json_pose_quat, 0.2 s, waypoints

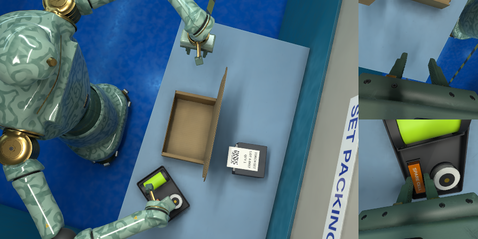R 552 -344 32, 0 -1 -100, 68 74 0, 25. L 563 228 182, 1 0 -100, -100 0 -1, 48. Base. Camera 608 -219 1241, -5 18 -98, 98 21 -1
{"right": {"position": [0.552, -0.344, 0.032], "rotation": [0.001, 0.363, 0.932, -0.003], "gripper": 0.025}, "left": {"position": [0.563, 0.228, 0.182], "rotation": [0.002, -0.708, 0.706, -0.003], "gripper": 0.048}, "base": [0.000, 0.000, 0.000]}

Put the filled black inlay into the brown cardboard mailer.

{"right": {"position": [0.549, -0.343, 0.068], "rotation": [0.003, 0.363, 0.932, -0.003]}}
